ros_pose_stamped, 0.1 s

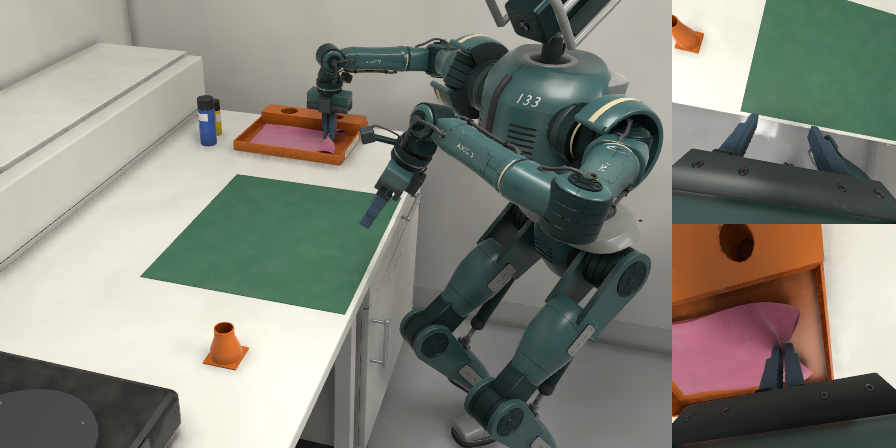R 228 -575 43, 0 -1 -100, -72 70 -1, 5. L 431 40 167, 34 -32 -88, -69 -73 0, 70. Base. Camera 1016 1086 824, -38 -78 -50, -90 44 1
right_pose: {position: {x: 0.2283, y: -0.5753, z: 0.0433}, orientation: {x: 0.389, y: -0.921, z: 0.007, w: 0.001}}
right_gripper: {position: 0.0052}
left_pose: {position: {x: 0.4313, y: 0.0402, z: 0.1667}, orientation: {x: 0.902, y: -0.360, z: 0.223, w: 0.087}}
left_gripper: {position: 0.0697}
base: {forward: 0.0000, left: 0.0000, turn_left: 0.000}

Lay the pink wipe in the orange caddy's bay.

right_pose: {position: {x: 0.2227, y: -0.5701, z: 0.0303}, orientation: {x: 0.392, y: -0.920, z: 0.003, w: 0.000}}
right_gripper: {position: 0.0035}
left_pose: {position: {x: 0.4312, y: 0.0402, z: 0.1666}, orientation: {x: 0.902, y: -0.360, z: 0.223, w: 0.087}}
base: {forward: 0.0000, left: 0.0001, turn_left: 0.000}
